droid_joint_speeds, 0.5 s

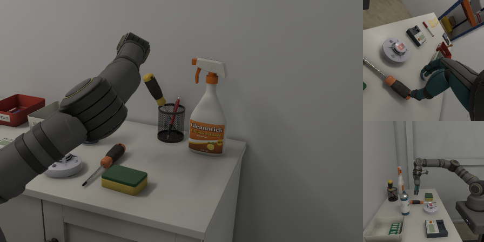R joints 60 56 86 78 -30 76 -73, 520 -18 114, 12 -12 -99, 7 99 -11, 50, tips 13 8 105, 18 71 105, 4 71 105. Torso joints 433. Camera -359 -497 517, 89 28 -37, 32 -95 5

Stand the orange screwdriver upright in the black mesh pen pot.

[-0.04, 0.03, -0.07, 0.03, -0.05, -0.03, -0.05, 0.38, 0.000, 0.000, 0.000, 0.000, 0.000, 0.000, 0.000, 0.000, 0.000, 0.000]
